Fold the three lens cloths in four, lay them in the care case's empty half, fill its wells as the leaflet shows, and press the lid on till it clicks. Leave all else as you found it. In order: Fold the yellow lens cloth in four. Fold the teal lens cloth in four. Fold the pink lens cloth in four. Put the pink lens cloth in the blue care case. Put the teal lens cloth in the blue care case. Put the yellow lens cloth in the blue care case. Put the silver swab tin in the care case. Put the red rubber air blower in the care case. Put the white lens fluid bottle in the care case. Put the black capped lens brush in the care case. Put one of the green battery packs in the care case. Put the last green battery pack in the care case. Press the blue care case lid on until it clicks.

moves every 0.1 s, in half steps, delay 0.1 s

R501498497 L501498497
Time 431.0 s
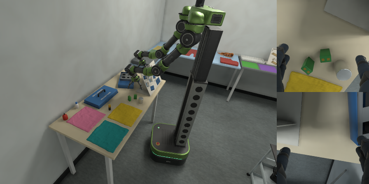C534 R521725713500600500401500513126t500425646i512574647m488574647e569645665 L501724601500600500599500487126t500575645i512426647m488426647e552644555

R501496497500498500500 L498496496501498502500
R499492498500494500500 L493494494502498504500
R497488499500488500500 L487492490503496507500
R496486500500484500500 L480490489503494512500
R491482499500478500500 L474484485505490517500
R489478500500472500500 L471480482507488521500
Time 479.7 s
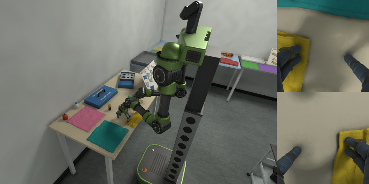C534 R503749542501600500590499456085t500448646i512550647m488551646e604686540 L480748504500600500408500539085t500551646i512449647m488449647e550687431

R520502491 L530502485
R520502491 L530502485m500499500
R520502491 L530502485
R518502492 L530502485
R518502492 L530502485
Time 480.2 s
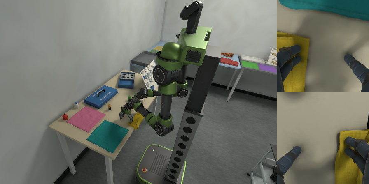C534 R507749540501600500590500456085t500448646i512551646m488550647e608685541 L486748502500600500408500540085t500551646i512449647m488449647e554686425

R517502493 L529502486m500499499
R517504493 L525502487
R515504494 L521502489
R511502495 L518502490
R509502496i500501501 L515502494
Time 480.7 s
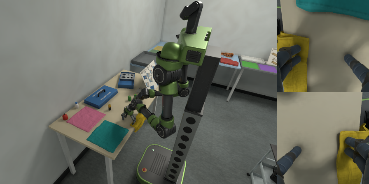C534 R510749539501600500590500456085t500448646i512551646m488550647e610685541 L491748499500600500408500540085t500551646i512449647m488449646e556685421

L509502496m500501500
L506502498
hold
R503504501
Ri500501500
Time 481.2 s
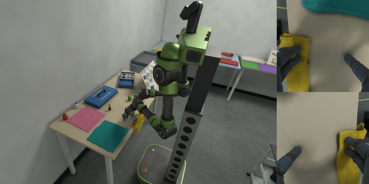C534 R510749538501600500590499456085t500448646i512551647m488550647e611685542 L492749499500600500408500540085t500551646i512449647m488450646e556685420

hold
Lm500500501
hold
Rm500501500
Li500500499
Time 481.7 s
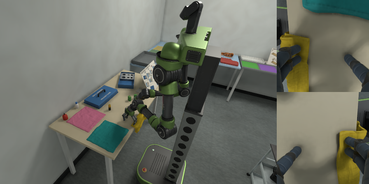C534 R510749538501600500590499456085t500448646i512551647m488550647e611685541 L492749499500600500408500540085t500551646i512449647m488450647e556685420

hold
hold
Ri500500499 Lm500499500
Li500500501
hold
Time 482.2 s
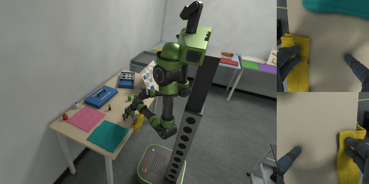C534 R510749538501600500590499456085t500448646i512551646m488551647e611685541 L492749499500600500408500540085t500551646i512449646m488450647e556685420

Rm500500499
hold
Ri500500501
Lm500499499
Rm500500501
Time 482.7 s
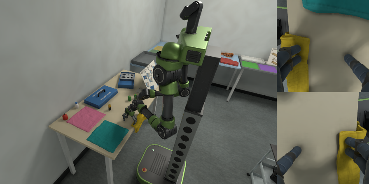C534 R510749538501600500590499456085t500448646i512551646m488551646e611685542 L492749499500600500408500540085t500551646i512449647m488450647e556685420

hold
Lm500499500
hold
hold
Ri500500501
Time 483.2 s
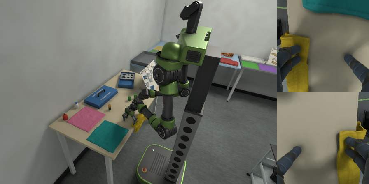C534 R510749538501600500590499456085t500448646i512551646m488551647e611685541 L492749499500600500408500539085t500551646i512449647m488449646e556685420

hold
hold
Lm500500501
hold
Lm500501501
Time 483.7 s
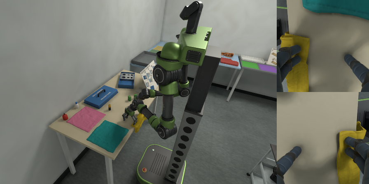C534 R510749538501600500590499456085t500448646i512550647m488551647e611685541 L492749499500600500408500540085t500551646i512449647m488449647e556685420

hold
hold
R499502503 L496502502
R497502503m500499500 L494502502
R492502506 L489502505m500501500
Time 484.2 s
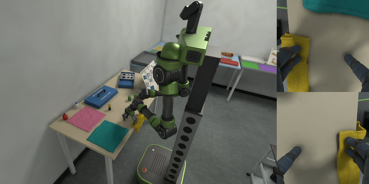C534 R510749538501600500590499456086t500448646i512551647m488551647e611685541 L492749499500600500408500540086t500551646i512449647m488449647e556685420

R486502508 L485502506
R480502509i500499500 L480502509
R476504510i500498500 L476502510i500502500m500501499
R474502511 L471502513
R471502514i500497500 L469502513m500502500
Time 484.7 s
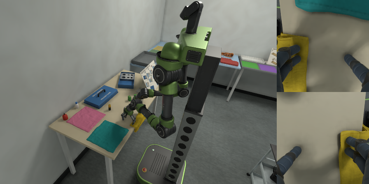C534 R507749540501600500590499456087t500448646i512553647m488551647e607686540 L489749500500600500408500540086t500551646i512448646m488449646e555686424

R470502515i500496500 L467502514m500501500
R470502515 L469502513
R470502515 L469500513i500503501
R470502515i500497500 L469502513501502502500
R470502515i500497500 L467502514
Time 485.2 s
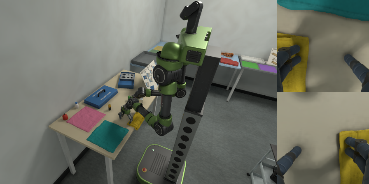C534 R500749543501600500590499456086t500448646i512551646m488551646e601687539 L481749503500600500408500540086t500551646i512448647m488450646e551687429

R470502515i500497500 L467502514i500504501
R470502515502500504500 L469500513
R470502515 L469500513m500501501
R470502515m500498501 L469502513i500504500
R470502515i500498501 L469502513i500504500m500500501
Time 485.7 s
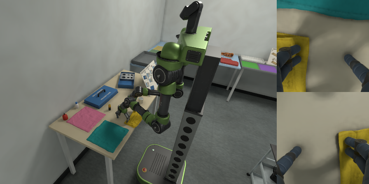C534 R493749547500600500590500456085t500448646i512550646m488551647e595687539 L474749506500600500408500540085t500551646i512449647m488450647e547687435

R471502514 L469502513
R470502515 L469502513
R470502515 L469500513m500501500
R470502515 L469502513i500502500
R471502514m500497500 L471502513m500501499
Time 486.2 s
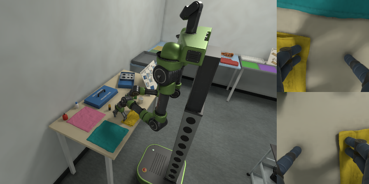C534 R486749550500600500590500456085t500448646i512550647m488551647e588687539 L468749509500600500408500540085t500551646i512451647m488449647e543687440

R475502513 L472500512m500501499
R476500510 L476500510i500501500
R482502508 L478500509
R485502506 L483502507
R490502507m500499500 L489502505
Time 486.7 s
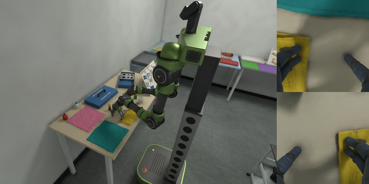C534 R482749552500600500590500456085t500448646i512550647m488550647e583687539 L463749512500600500408500540084t500551646i512450646m488450646e539687443

R493502505 Lm500500501
Ri500499501 L496500502
R498502501501498502500
hold
Ri500498500 Li500501501
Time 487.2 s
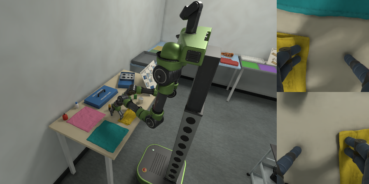C534 R480749552500600500590500457085t500448646i512551647m488550647e582687539 L461749512500600500408500540085t500551646i512450646m488449647e538687444

R503500501
R503496501m500500499 L502496499
R503488501 L502488499
R502476499m500501500 L504476498m500501500
R504464498i500500499 L504464498
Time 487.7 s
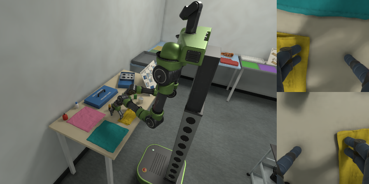C534 R480746553500600500590501457084t500448646i512549647m488550646e583687539 L461746512500600500408500540084t500551646i512450647m488450647e539687444

R506452498500502500500i500501500 L507452497i500499500
R508444499500504500500 L509444496
R513442499500508500500i500501500 L510442493
R519442498500512500500 L511442489
R525444498500518500500 L512442486
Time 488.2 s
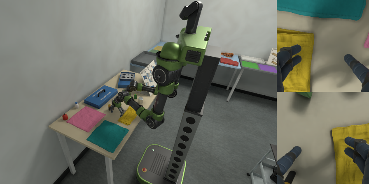C534 R482736553499600500588501453085t500448646i512550647m488550647e584687539 L463736511499600501408499540085t500551646i512450647m488450647e540687442

R530446498500522500500 L514442483
R532454497500524500500 L514448481
R532462497500524500500 L514456481
R525472498500520500500 L511466485
R519478498500514500500 L511476489
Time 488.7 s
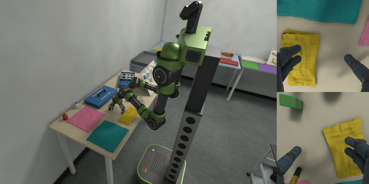C534 R488726552499600500579501439085t500448646i512550647m488550647e588687539 L465725507499600500408499540085t500551646i512450647m488450647e542687440

R513486499500508500500 L506486493
hold
R503498501500502500500 L502496499
R502500499
hold
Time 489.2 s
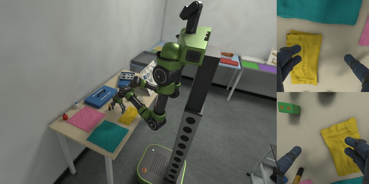C534 R490724552499600500577501436085t500448646i512550647m488550647e588687539 L466723507500600500408500540085t500551646i512450647m488450647e542687440

hold
B500505500
B500515500
B500527500
B501538499
B501547499
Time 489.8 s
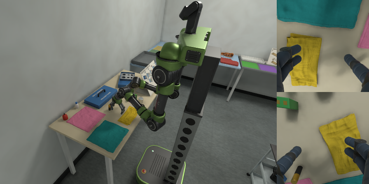C534 R487725546499600500577501436085t500448646i512550647m488550647e584687529 L463723500499600500408499540085t500551646i512450647m488450647e538687431

B501555499
B501560499
B501562499
B501562499
B501561500
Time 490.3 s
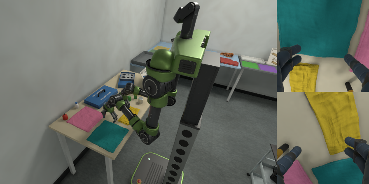C534 R473725517499600500577501436085t500448646i512550647m488550647e570687500 L449723471500600500409499541085t500551646i512450647m488450647e524687402

B501558500
B501552499
B501544499
B500535500
B500525500
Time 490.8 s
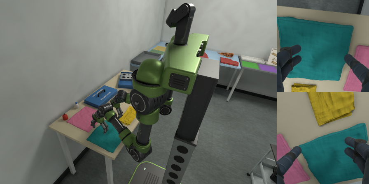C534 R461724490499600501576501436085t500448646i512550647m488550647e559687476 L437723445500600501409500541085t500551646i512450647m488450647e512687377

B500513499
hold
hold
hold
L501500497
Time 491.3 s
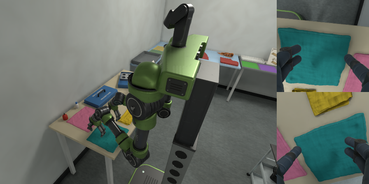C534 R460725488499600500576501435085t500448646i512550647m488550647e558687473 L436723442499600500409499541085t500551646i512450647m488450647e511687375

hold
hold
hold
hold
hold
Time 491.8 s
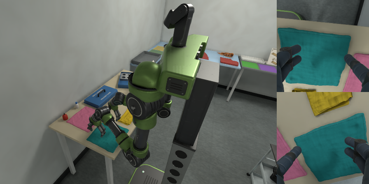C534 R459724487499600500576501435085t500448646i512550647m488550647e558687473 L435723441500600500409499541085t500551646i512450647m488450647e511687374

R506498504500504500500t500504500i500496500m500496500
R510498509500508500500t500512500i500488500m500488500
R516500513500514500500i500488500m500488500
R521500519500520500500t500511500i500490500m500489500
R526502526500526500500t500508499i500494500
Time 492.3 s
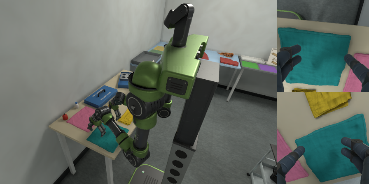C534 R461724488499600500573501431064t500459646i512540647m488540647e559687473 L435723441500600500409499541085t500551646i512450647m488450647e511687374

R530500531500530500500t500503500i500497500m500497500
R534502533500534500500t500508499i500493499m500493499
R537502536499536498500t500499500i500499500m500499500
R538504538499538498500m500501500
R538506538500538500500
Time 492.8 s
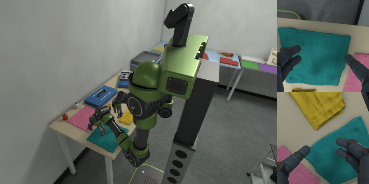C534 R469725497499600500551500414052t500465645i512534646m488534646e562687472 L435723442500600500409499541085t500551646i512450647m488450647e511687374

R536506539502540499500t500499500
R536506539502540499500i500501500
R535508537499538498500
R535510537499538498500
R535510537500538500500
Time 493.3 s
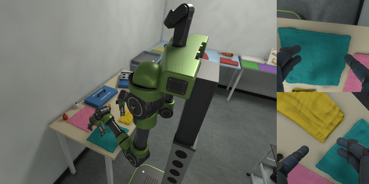C534 R476727505500600499524499403055t500463645i512535647m488535646e564687472 L435723442500600500409499541085t500551646i512450647m488450647e511687374

R535510537502540499500
R535510535502538499500
R533512536502538499500
R532514534500538500500
R530516535500540500500
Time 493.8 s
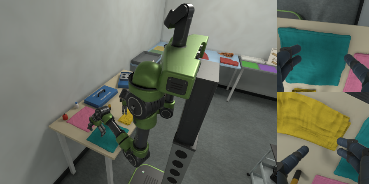C534 R483729513500600500498500400055t500463645i512535647m488535646e564687471 L435723442500600500409499541085t500551646i512450647m488450647e511687374

R529518533500540500500
R529522533502540499500
R529528531501538497500
R526534530500536500500
R520542522500528500500
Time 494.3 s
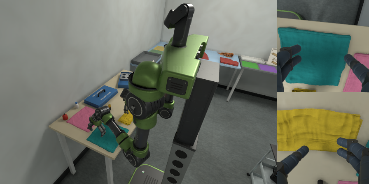C534 R489735520500600500468500405055t500463645i512535647m488535646e563687471 L435723442500600500409499541085t500551646i512450647m488450647e511687374

R513550514500518500500
R507550506
R503544501
R501534497
R501526497
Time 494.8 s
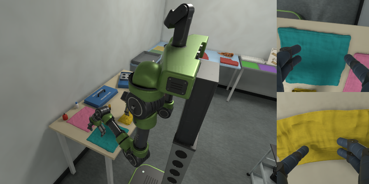C534 R491746523500600499458500409055t500463645i512535647m488535646e562687471 L435723442500600500409499541085t500551646i512450647m488450647e511687374

hold
R502506499
hold
hold
hold
R502502499
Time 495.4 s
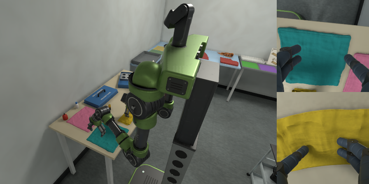C534 R491748523500600500458500409055t500463645i512535647m488535646e562687471 L435723442500600500409499541085t500551646i512450647m488450647e511687374

R502504499
R502506499
R501506497
R501506497
hold
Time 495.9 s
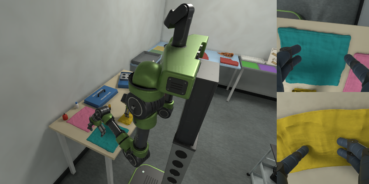C534 R491749523500600500458500409055t500463645i512535646m488535646e562687471 L435723442500600500409499541085t500551646i512450647m488450647e511687374

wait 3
R502504499t500505500i500495500m500496500
hold
Rm500495500
Rt500505500i500495500m500496500
Ri500495500m500496500
